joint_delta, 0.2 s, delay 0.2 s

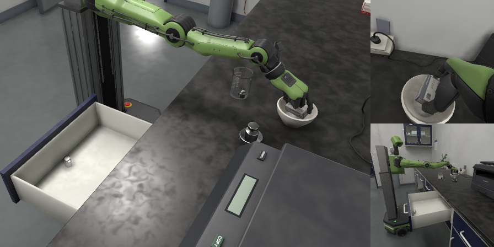R joints 78 3 21 -48 27, 847 -181 280, 29 25 -93, 90 -40 17, 41, tips 15 10 124, 15 88 126, 7 44 63, -10 43 56. Torso joints 532. Camera 867 -1163 981, -29 69 -67, 90 44 7

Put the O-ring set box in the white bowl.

R491501511498500485t501521497i501479499m500500500r500500500
